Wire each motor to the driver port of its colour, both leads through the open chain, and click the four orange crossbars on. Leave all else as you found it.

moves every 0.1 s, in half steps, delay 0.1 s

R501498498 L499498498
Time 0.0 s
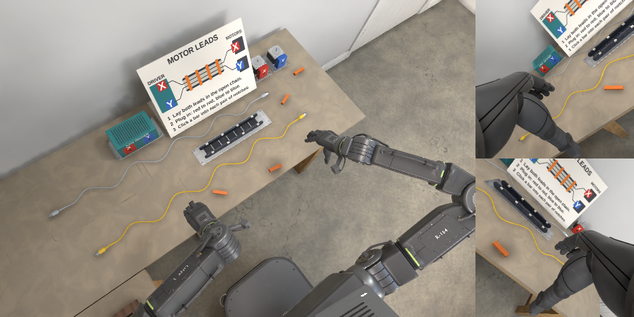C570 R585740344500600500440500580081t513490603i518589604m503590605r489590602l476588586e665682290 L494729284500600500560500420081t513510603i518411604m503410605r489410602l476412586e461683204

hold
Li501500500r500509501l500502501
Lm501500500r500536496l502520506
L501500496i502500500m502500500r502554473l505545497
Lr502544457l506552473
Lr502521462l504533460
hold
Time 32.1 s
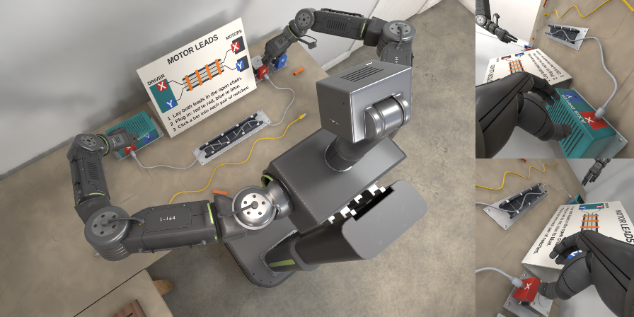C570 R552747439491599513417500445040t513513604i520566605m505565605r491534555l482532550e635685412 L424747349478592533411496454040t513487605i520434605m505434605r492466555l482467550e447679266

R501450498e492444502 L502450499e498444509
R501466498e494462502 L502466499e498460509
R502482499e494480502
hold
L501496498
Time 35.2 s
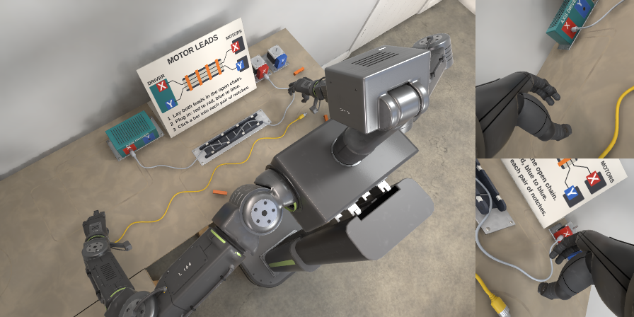C570 R579762407508599514425497566040t513513604i520566605m505565605r491534555l482532550e657680398 L409767280480598504536511407040t513487605i520434605m505434605r492466555l482467550e470679224

R544574447501534502500 L488542412488454495500
R527556467 L493538444493470498500
R516540483500512500500 L496530468496484499500
L500518485
hold
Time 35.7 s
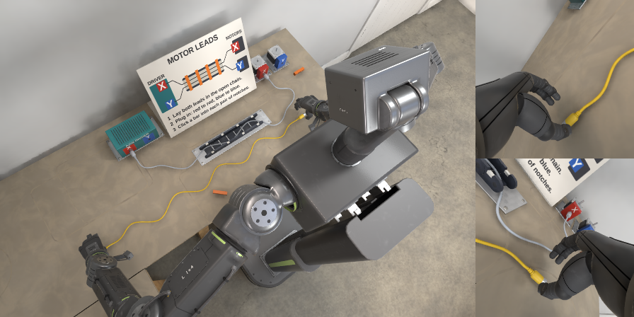C570 R586775398509599512439496579040t513513604i520566605m505565605r491534555l482532550e655689397 L407774266483598493558504419040t513487605i520434605m505434605r492466555l482467550e473681222

hold
hold
R502500499
hold
hold
hold
hold
L502500501
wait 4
Le502504499
Le513514494
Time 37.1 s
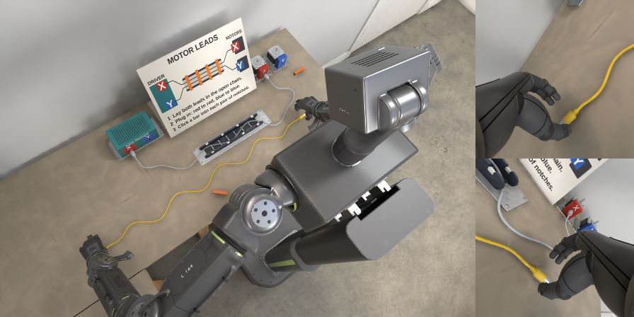C570 R586775398510599512439496579040t513513604i520566605m505565605r491534555l482532550e654690397 L407775266483598493559504419040t513487605i520434605m505434605r492466555l482467550e472681223

Le526530488
L502498499e541546483
R502500499 Le550564485
R502502499t500505500i500496500m500496500 L501500498t500495500i500504500m500505500e553574490
R500508500m500495500 L501506498i500505500e543564497
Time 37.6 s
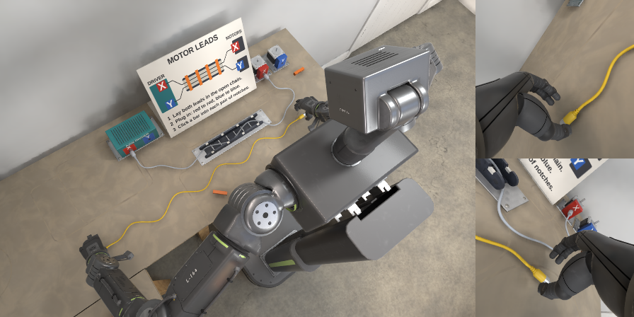C570 R586775398510599512439496579040t513513604i520566605m505565605r491534555l482532550e654690397 L407775266483598493559504419040t513487605i520434605m505434605r492466555l482467550e477687221

R500518500t500505500i500495500 L502516499t500495500i500505500m500505500e529554506
R500528500t500504500i500496500m500495500 L502528499t500495500i500505500m500505500e514542512
R500536500t500504500i500496500m500495500 L502536499t500496500i500505500m500505500e505534515
R500538500t500504500i500496500 L502536499499500498500t500495500i500505500m500505500e503532516
R500532500t500504500i500496500m500495500 L502530499t500495500i500505500m500505500e500526515
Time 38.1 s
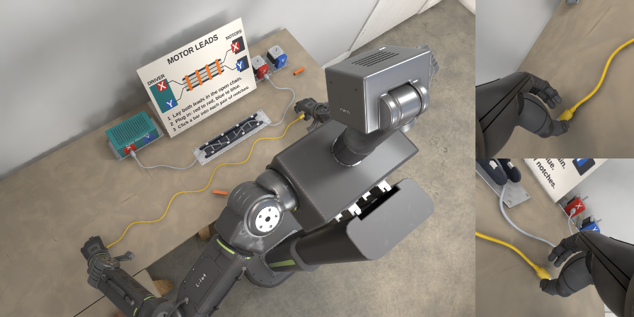C570 R586779398510599512439496580027t513519605i520559605m505558605r491534555l482532550e653692397 L407779266483598493559504419026t513480605i520442605m505442605r492466555l482467550e483698221

R499522498t500504500i500496500m500495500 L502520499t500495500i500505500m500505500
Rt500504500i500496500m500495500 Lt500495500i500505500m500505500
Rt500504500i500496500m500495500 Lt500495500i500505500m500505500
Rt500505500i500496500m500495500 L502502499t500495500i500505500m500506500
Rt501505500i500496500m500495500 Li500505500m500501500
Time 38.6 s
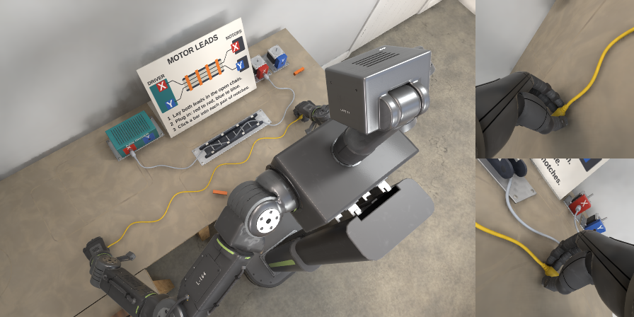C570 R585783398510599512439496579016t512524605i520553605m505551605r491534555l482532550e651694397 L407783265484598492559503419012t513474605i520449605m505449606r492466555l482467550e483701223

R501500504498500501500t501506500i500496500m500499500 L500498500t500496499i500502500m500502499
R502492506t501501499i500496500 L498492501498500499500t500491497i499503499m500504498r500500499l500500499
R507478510497500497500t501501499i500496500m500501499 L498478499496500499500t501487496i499505498m500506497r500500497l501500498
R515458516495502491500t500503499i500498500m500499499 L496456501490500503500t501486495i499506497m500507496
R528438525493502485500t500509498m500496498l500500499 L499438504486500508500t500491497i499504498m500505497l501499498e501458477
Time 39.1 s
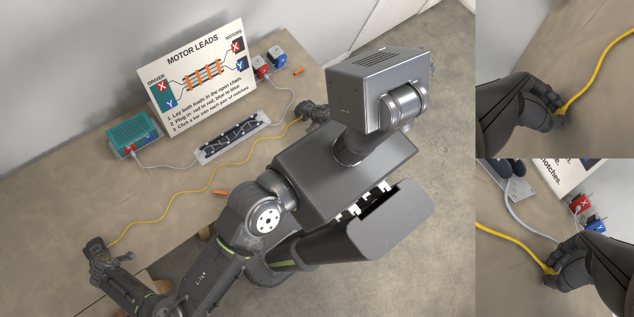C570 R586782398510599511439497580011t513525605i520548605m505550606r491534555l482532550e652693397 L406782265484598491559502419009t513472605i520451606m505450606r492466554l482467549e482700223

R545422539492502480500t501514497i499498498m500494498r500500498l501500498 L506422513482500516500r500500498l501500498e525476472
R559416557491502476500i499496498 L514416527480500523500r500500498e545508476
R569418577488502474500i499495498m500493498r500500497l501501498 L525418549479500527500t501490497m499505498r500500498l500500498
R577426594488502474500t501512496i499494498m499492497l501500498 L534424571479500527500t501489496i499505498m499506498r500500498l500500498
R579436610489504478500t500511497m499493497r500500498 L546436595482500524500t501488496r500500498
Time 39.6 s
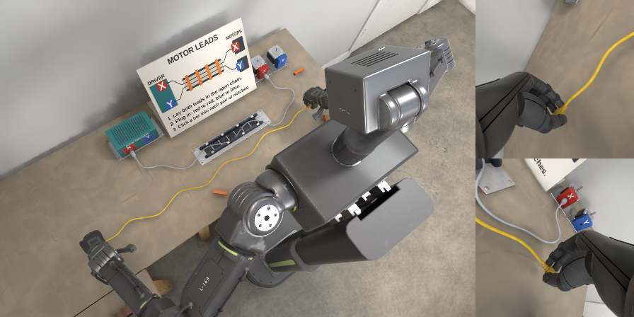C570 R594769406523597506441509580008t513528605i520549605m506550606r491534553l482533548e660680395 L408769269475595481558499419009t513472605i520451605m506451605r492466551l483467546e487697219

R580446620490504480500t500512496m499492496r500500498l500500498 L554446615486500521500i499506498r500500498l500499498
R583456627493504483500r500500498l500500498 L562456628490500516500t500490497i499505498r500499498
R583466629494504487500r500500498 L568464634493502512500t500489496
R586474631m500493497r500500498l500500498 L572474635495502510500i499506498l500499499
R587484628498502494500 L576482634r500499499
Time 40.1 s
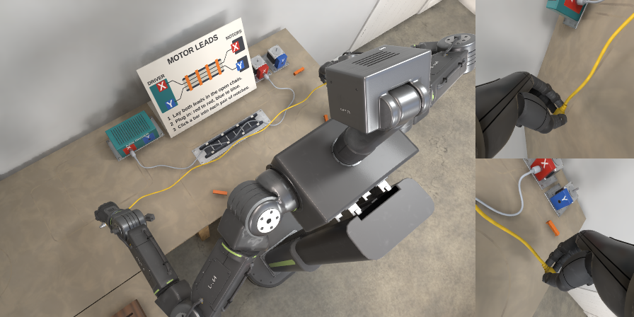C570 R610759428536593498445522580008t513528605i520548605m505549605r492534550l482533545e667670390 L418759289463589472558499419008t513472604i520451605m505451605r492466548l482466544e492709224

R584494625499502498500 L575494630
R578506612r500501498l500501499 L572506618502500499500
R566524593501502502500 L559524599505502494500
R550542568499502502500 L545542572507502489500
R532560543497500505500 L528562544512502486500
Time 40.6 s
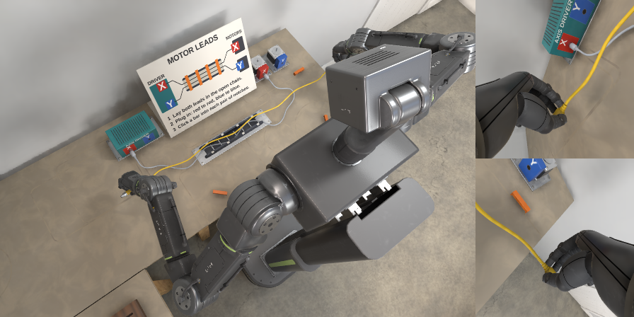C570 R625759451537593496446525580008t513528605i520548605m505549606r492534548l482534543e666670391 L431758313461588471558499418008t513472604i520451605m505451605r492465547l482465543e490721237

R517572522498500507500 L515572521514500483500
R507572508498498507500e470528526 L506574506514502483500
R500564500498496507500 L504564501510504484500
R490546495498490507500 L505548503509510489500
R479528487499480504500 L509530508506520492500
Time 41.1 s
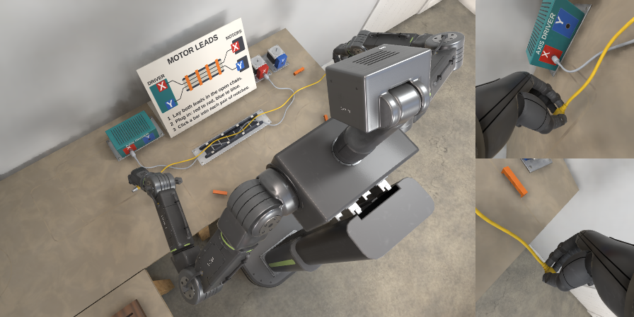C570 R629771457533594494445525580008t513528605i520548605m505549606r492535548l482534543e661675395 L435771319470593478557499418008t513472604i520451605m505451605r492465547l482465543e493726241

R469512480501470504500t499508497i499497499m500494497r500501499l500501500 L512514513505530494500
R457502475502460506500 L518504518503540497500t500490497i499505498r499499499
R451498471502454506500r500501500 L522500523501546498500t500489497m500507497
R447496470502450508500t499509498 L524496524501550498500
R445494469504448507500 L525496528501552496500
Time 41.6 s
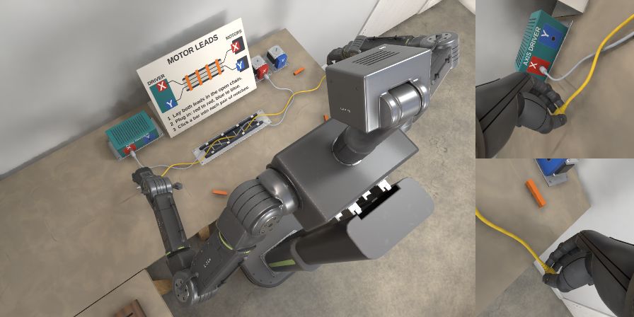C570 R623775454531595500430523568008t513527604i520548605m506549605r492535547l482535543e660677396 L438774322470594486540499408008t513472604i520452605m505451605r491464547l482465543e488722239

R445494469504448507500 L525494528501552496500
R444494467504448507500 L525496528501552496500
R445494469502448508500 L523496527501552498500
R445496469502448508500 L523494527501552498500
R444496473500448506500 L521496529501552496500
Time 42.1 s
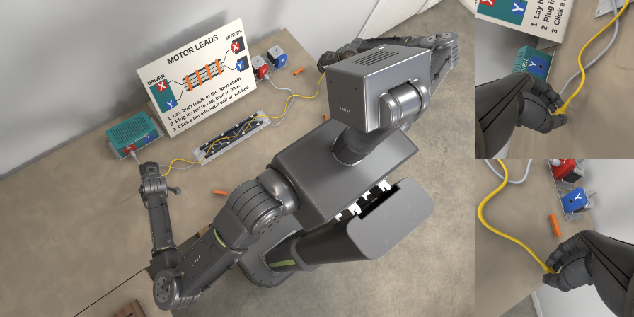C570 R612774449525596511410518540008t512527605i520548605m506549605r492536547l482535543e660676396 L442774328468595496507498400008t513472604i520452605m505451605r491464547l482465543e478713238

R444498480500448506500 L516498533500552494500
R443500484498446509500 L510500534500552494500
R441502491497446509500t500510497 L503500539500552492500
R438502496495446512500t500512497m499493497 L500502542498552492500
R439504500495448512500t500513496i500496499 L499502544497552490500
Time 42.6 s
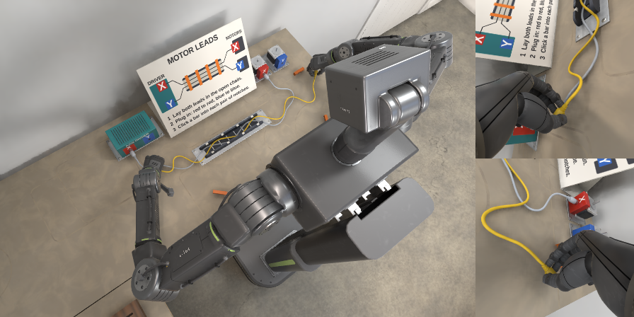C570 R601774445515597518401514507008t512527605i519548605m506549605r492536547l482535543e656679398 L446774335472596506473498404008t513472604i520452605m505451605r491464547l482465543e467705243

R440504502493448512500e450534528 L500504548497552490500
R439506504493448512500m499492496 L500504548497552490500
R439506504493448512500 L501504550498552492500
R439504504495448510500 L499504551498552492500
R440504503495450510500 L500502548498552492500
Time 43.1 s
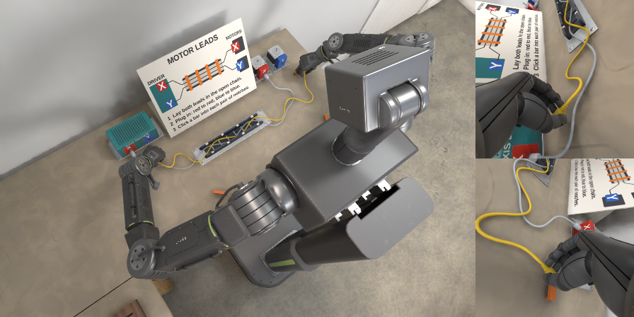C570 R589776446502599517404507473008t512528605i520548605m505549605r492536547l482535543e648685403 L446775344481597511443498418008t513472604i520452605m505451605r491464547l482465543e463709256

R446504502495454510500 L501502544498548492500
R452504502496460507500 L501502537498542492500
R465502500495470506500 L500500529498530494500e492504563
R477502499499480502500 L501500518499520496500e493498546
R487500498499488502500t501511497i499497499m500493497 L501498510499512498500t499490497i499504499m499505497e494494527
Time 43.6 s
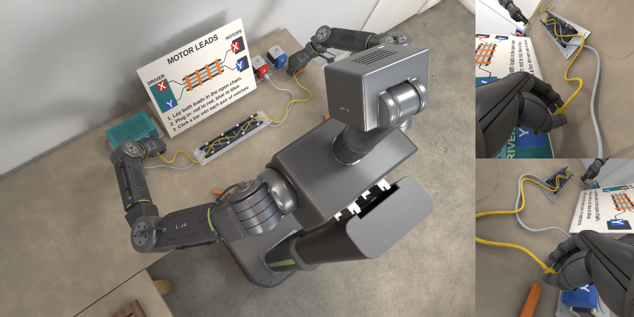C570 R579777447492599512416500446008t512528605i520548605m505549605r492536547l482535543e636692407 L446777353489598514421501439008t513472604i520452605m505451605r491464547l482465543e462713271

Rt500509497i499498499m500494497 Lt499492498i499503500m500505498
hold
Li499503499
hold
hold
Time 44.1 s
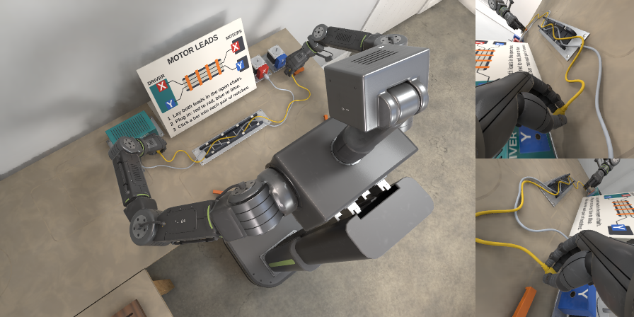C570 R577777447490599511419498442008t512527605i520548605m505549605r492536547l482535543e634693407 L446777354491599515418501443009t513472605i520452606m506451605r491464547l482465543e461712274

hold
hold
L499498496
hold
hold
hold
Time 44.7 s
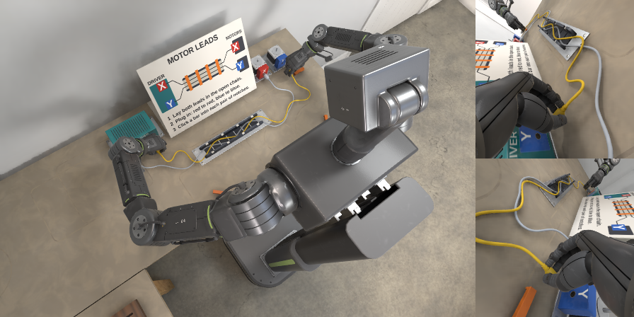C570 R577777447490599511419499442008t512527605i520548605m505549605r492536547l482535543e634693407 L445776354491599515418501443009t513473605i520452605m506451605r491464547l482465543e461712274

hold
R496496501502496493500 L499500502502502501500
R494496506502492487500 L495500506503506503500
R485496513503488476500 L490502514504510505500
R481496518505484469500 L486502517504514507500t501491497m499505498
R479496519505484469500 L483502520504514507500
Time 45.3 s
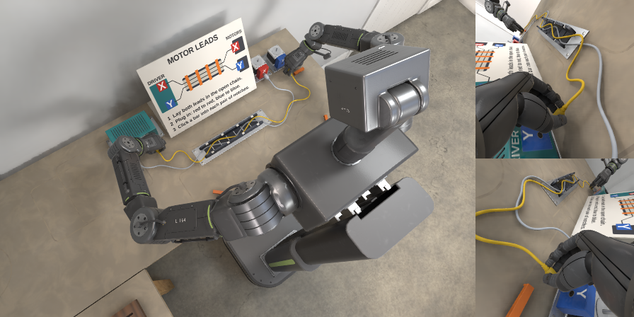C570 R576777448497599512421505438008t512527605i520548605m505549605r492536547l482535543e631693408 L444777355490598516416501445009t513473605i520452605m506451605r491464547l482465543e461712275

R481496520506486471500t500511497i499497499m500493497 L485500519506512506500
R484496517504490480500t501512496i499496498 L486500517504508505500
R488496514t501513496m500492496 L490498514
R491496511t500511497i500497499m500493497 L493498511
R494498508t500509498i500498500m500494497 L496498507
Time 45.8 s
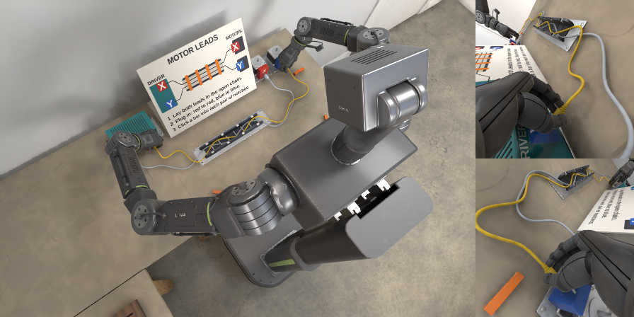C570 R573776452511598514428518433008t512528605i519548604m505549605r492536547l482535543e620692411 L441777359488597519413499451008t513472604i520451605m505451605r491464547l482465543e462712281

hold
L497500503
R498498501t499510497i499496499m499493497 Lt499491497i499504498m500506497
Rt499511496i499495498m499492496 Lt499490497i499505498
Rt500512496m499491496 Lt499489497i499506498m500507497
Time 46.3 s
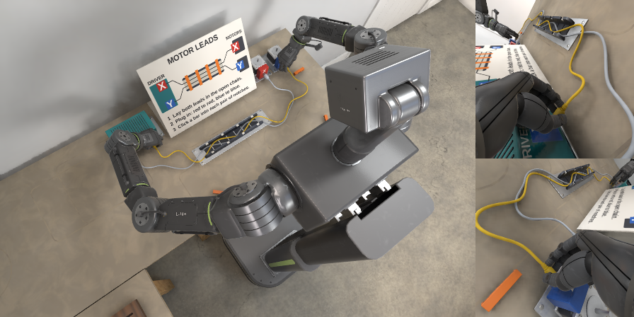C570 R573776453511598515428518433008t513528605i520548605m505549605r492536547l482535543e618693411 L441777360488597519413499451008t513472604i520451605m505450605r491464547l482465543e462712283

hold
Rt500513496i499495498 Lt500487496m499508496
R499498502502500501500t500518493i498492497m499489494 L498498501505500503500t500482494i498508497m499510495
R497498505506500505500t500519493m499488494 L497496503510500505500t500482493i498509497m499511495
R497498509511500507500 L493496504516500512500
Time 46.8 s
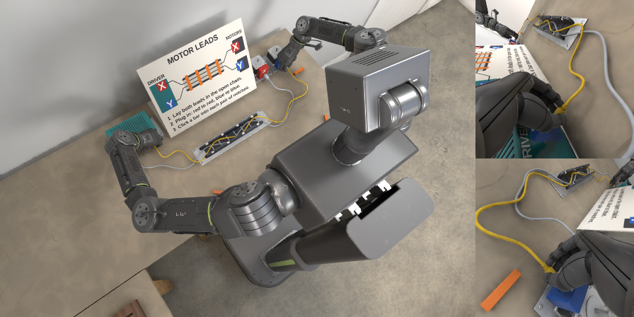C570 R573776453511598515428518433007t513529605i520548605m504549605r492536547l482535543e618692412 L441777360487597520413499451007t513471604i520451605m505450605r491464547l482465543e462712283

R493498512514500510500i499491497 L490494507522500516500
R494498514514500510500m501488494 L488496508522498516500i498510496
R492500515514500510500 L488496510521498514500m499512494
L488498510516498510500
hold
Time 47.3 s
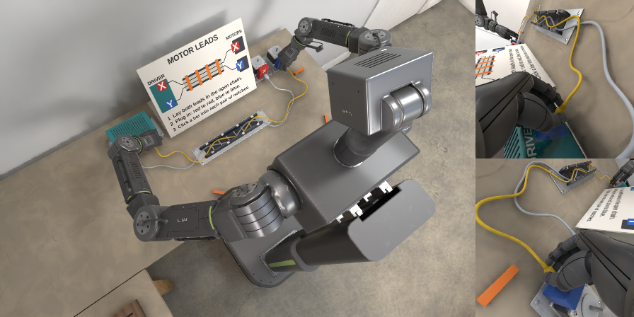C570 R572776454506597522428519434007t513529605i521548605m506549605r492536547l482535543e621692411 L440777361479593531413497451007t514470604i521451605m505450606r491464547l482465543e462713278

hold
hold
hold
L494498506e494492502
Le486482502
Le477472501
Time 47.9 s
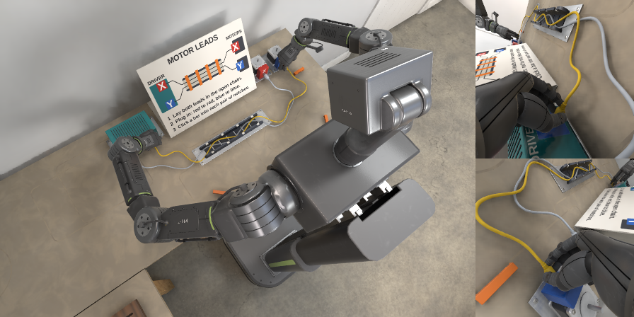C570 R572776455505597523428520434007t514529605i521548605m506549605r492536547l482535543e621693411 L440776361478592534413497451007t514470604i521451605m505450606r491464547l482465543e463714277

Rt498517493 Le473466502
Rt499510497i498495498m499492497 Lt499491497i498506498m500507497e476468503
R497498505t500501500i500499500m500499500 L495500504t500499500i500501500m500501500
R499498502t500499500i500501500m500501500 L496500501t500501500i500499500m500499500
R501498498t500498500i500501500m500501499 L499500498500500500500t500501500i500499500m500498500
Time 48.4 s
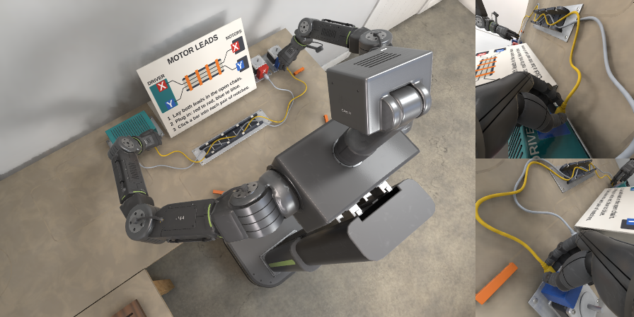C570 R572776455505597523428520434008t514528605i521549605m506550606r492536547l482535543e621693411 L440776361478591534413497451008t514471604i522450605m505450606r491464547l482465543e459708277

R504494493500500500500t499498500i500502500m500501499 L502496493t499502500i499498500m500498500
R507486488t499497500i499502500m500502500 L507488489t499503500i499498500m500498500
R511468482t499493500i499508500m500507500r500499502l500499502e532472503 L514474483t499508500i499493500m500492500r500500501l500501502
R517448474t499488500i499514500m500512500r500499503l500499503e549458502 L522452475500498500500t499513500i499487499m500488499r500502505l500501504
R524432470501506502500t499489500m499512500 L534438469499494498500t499512500m500489499r500501504
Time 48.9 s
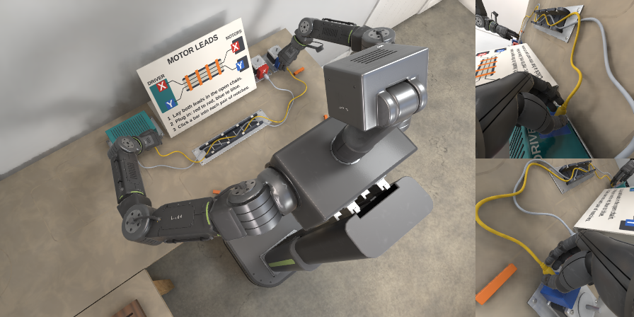C570 R572775454505597524428520434017t513524605i521553606m506554606r492535548l482535544e625691411 L440775361478591534413497451017t514475604i521445606m505445606r491464547l482466543e458707274

R528422468499514502500r500499505l501498503 L554432463499488496500i499493500
R528422477498526507500m499503500l501498503 L581440465498478492500i499498500r500502503l501501503
R526430488497542509500r500499504 L613458466497464489500
R523440501498554513500i499500500 L640478472497452484500r500501503
R522450510496564516500l500501501 L660494476499444482500m501500500l500500501
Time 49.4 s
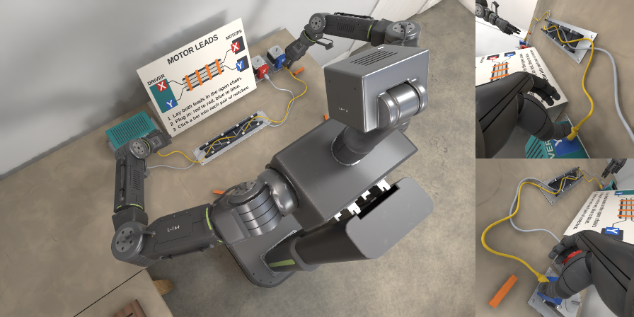C570 R576762450505597523420518442039t512514605i521565606m505566606r492534554l482532548e639681409 L450764354476592530418498442039t513486604i520434605m505435605r491467553l482467548e456699261

R520460517496568516500 L672502481498440480500l500500501
R518470518496570516500 L679504485499438477500r500499501
R517484516496572516500l500500501 L678506488499434477500
R517498514494574514500e527486486 L674506489500432479500
R517514509493574512500e521490487 L670506488500430479500r500500501
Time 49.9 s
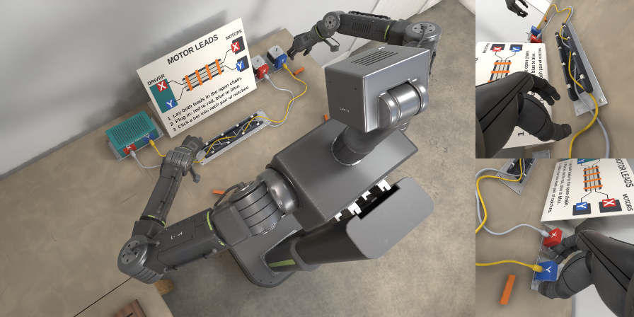C570 R580754452505598519402509482040t512513605i520565606m505566606r492533555l482533549e649677405 L482765350478596518445503416040t513487604i520434605m506435605r491466555l482467550e461704254

R519526507491574511500e514492492 L667506487501428481500
R518534503491572511500e509494495 L665508485499428482500
R518538503491574511500e502500499 L665508485497428482500
R517540501491572511500 L667508485496430480500
R517540501491574511500 L669508484496432480500e735566496
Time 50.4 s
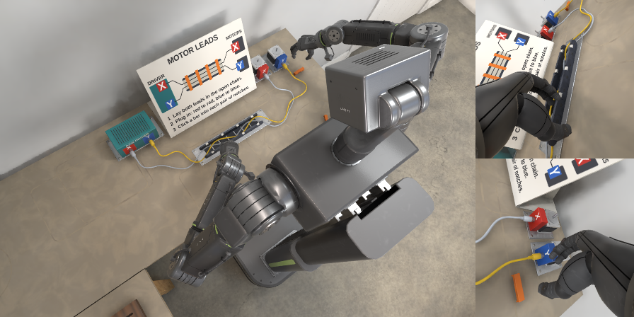C570 R584759454506599511405502530040t512513605i520565606m505566606r492533555l482532550e651676403 L515767347485599509488507401040t513487604i520434605m506435605r491466556l482467550e488729251

R517542501491572511500 L669512484497434482500e750534489
R515544502491570511500 L662516484495436483500e738506491
R513544502492562509500 L644520485495444485500
R511546501494550508500 L617526487497456489500
R507542502497536505500 L585528491498468492500
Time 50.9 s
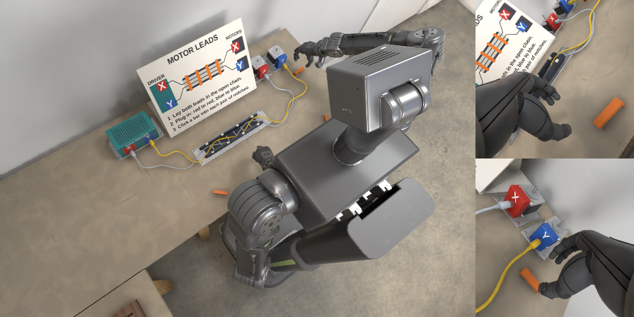C570 R587768454502600502428500569040t512513605i520565606m505566606r492533555l482532550e651680402 L546770344496600501532502405040t513487604i520434605m506435605r491466556l482467550e531736249

R504536501499522502500 L550528493
R502526499 L526522496501490496500
R499514498500506500500
hold
L501502498500500500500
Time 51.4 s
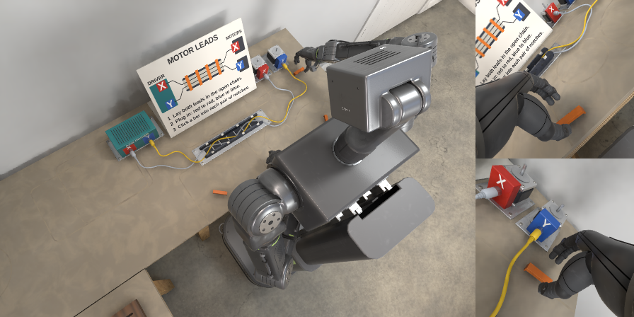C570 R588775455500600500440500580040t512513605i520565606m505566606r492533555l482532550e650684402 L557775343500600500545500411040t513487604i520434605m506435605r491466556l482467550e543734250

hold
hold
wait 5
R497504497t500506500i500494500m500494500 L499506496t500495500i500505500m500504500
R497510497 L499512496
R497522497i500494500m500494500 L499524496t500495500m500504500
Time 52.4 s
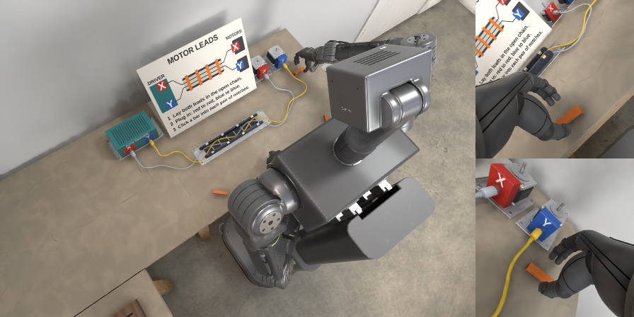C570 R588775455501600500441500580034t512516605i520562606m505563606r492533555l482532550e650685402 L557776343500600500545500411036t513485604i520437605m506436605r491466556l482467550e543734250

R499532496t500506500i500494500m500494500 L499532496t500496500i500504500m500504500
R499536496i500494500m500494500 L499534496t500496500i500504500m500504500
R499532498500500500500t500506500i500494500m500494500 L499530496t500496500i500504500m500504500
R499522496t500505500i500494500m500494500 L499522496499500498500t500496500i500504500m500504500
R499512498t500506500i500494500m500494500 Lt500496500i500504500m500504500
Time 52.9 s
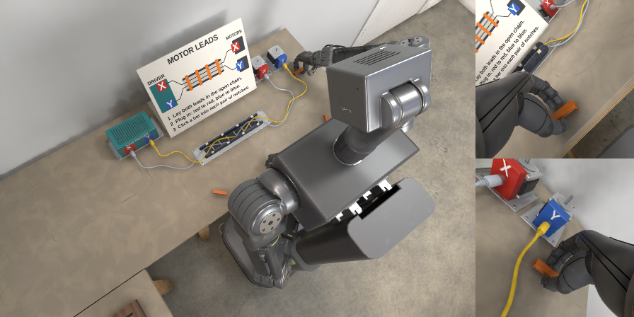C570 R588781454500600500440500580017t512524605i520553606m505554606r492533555l482532550e647688402 L557781343500600500545500411023t513479605i520443605m506443605r491466556l482467550e542734250

Rt500506499i500493499m500494499 Lt500496500i500504500m500504500
R499500498t500506499i500493499m500494499 Lt500496500i500504500m500504500
R499496498t500503499i500498499m500498499 L499496498t500495500i500504500m500504500
R499490498t501508498i499497499m500497499l500500499 L499492498t500495500i500505500m500504500
R499478496t502513496i499496498m500496498r500500498l501500498 L499480498t500495500i500505500m500504500
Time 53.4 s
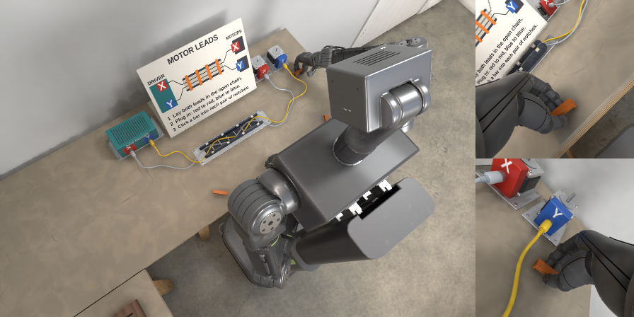C570 R588782454500600500441500580009t512526605i520548606m505548606r492533555l482532550e647689402 L557782342500600499545499411011t513473605i520449605m506449605r491466556l482467550e542734250

R498462494t502515495i499494498m500494497 L499468496t499500500i500503500m500505500
R493440483498498501500i499493498r500500497l501500498 L491452492501502498500t500495498i500501499m499501499
R486420469496498501500t501513496m499493497l501500498 L481440487500504494500t501490496i499503498m499502498r500500498l500499499
R474402443494496502500i498492497r500500498 L463436482500512492500t502485495i499504498m499503498l501500498
R464392421492494502500r500500498l500500498 L446438481498518488500t501488496i499505498m500505498r500500497e442504482
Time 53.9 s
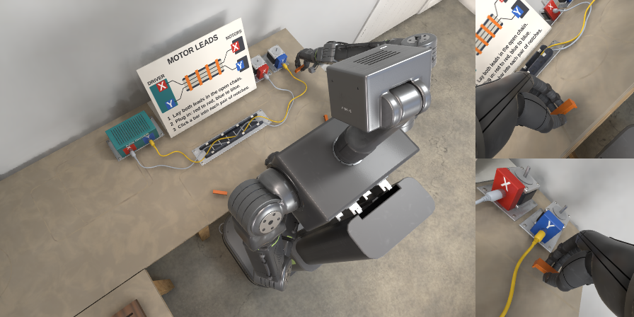C570 R586773452500600499440501580007t513528605i520548606m505549606r492533552l483533547e650685402 L556775342502600500544499410008t513471604i520450605m505450605r491466555l482467549e542733248

R454396403492488502500 L431450486498530488500i499506498l501499498e421510486
R443406394492480500500i499493498m500494497r500500498l500500498 L419464495499540490500r500500498l501500498e415510495
R431432389492468500500 L413478510501550496500r500500498e400514507
R421460390494454502500 L410490521502558499500r500500498l500500498
R413488393496440501500r500501498l500501499 L411496529504562501500e348510538
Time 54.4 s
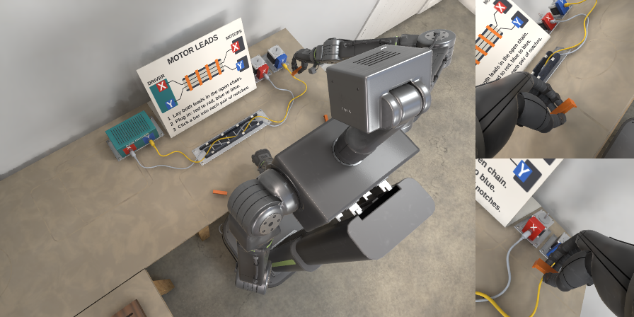C570 R577756434500600495432503573007t512528605i520548606m505548605r492533550l483533545e656677399 L542767341508600497523496403008t513470604i520450605m505450605r492466552l483467546e529735246

R405508395499432502500 L410500534505562503500r500500498l500500498e334500544
R402520396501426502500e442526535 L410502534505562503500
R399526395503422503500e430528538 L408502534503562503500r500499498l500499498
R400528397503422503500r499501499l500501499e419526541 L408502534502562501500
R400528397503422503500 L407502532502562501500
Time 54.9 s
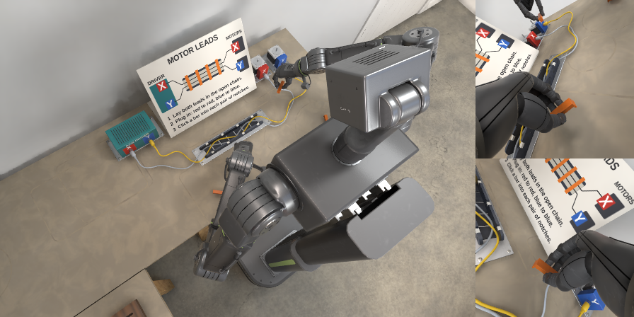C570 R559758415501600495407503536007t512528605i520548606m505548605r492534548l482534544e649681404 L526768347504600497482498402008t513470604i520450605m506450605r492466549l482466544e500735254

R400528397503422503500 L407502532504562501500
R400528397503422503500 L407504532504562501500t501490497m499506497r500499499l500499499
R402528396503422503500 L408504534504562501500
R402528398503422503500r500501500l500501500 L410504534505562503500
R405528401503424503500 L414504532505558503500
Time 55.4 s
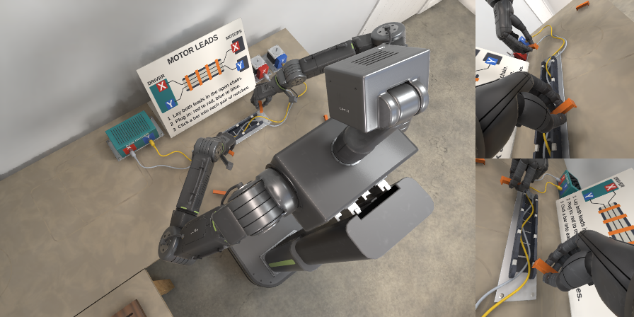C570 R539764396501600498401501485007t512528605i520548606m505548605r491535547l482535543e630686411 L509769354502600498443499418008t513471604i520450605m505450605r492465548l482465542e477726264

R411530408503430503500e361510511 L421508530504554501500
R426530422501442504500 L437512526504544501500
R442532438501454502500 L453516518502534501500
R462526459501470502500 L472516511502522501500
R480522475501482502500 L487514506
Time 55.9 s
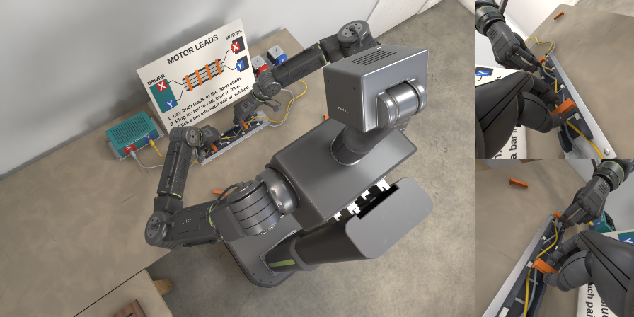C570 R524770382501600499415500447007t512528605i520548606m505548605r492536547l482535543e606689414 L495771359501600500421500439008t513471604i520450605m505450605r492465547l482465542e469721274

R492514488 L496510501
hold
hold
hold
hold
hold
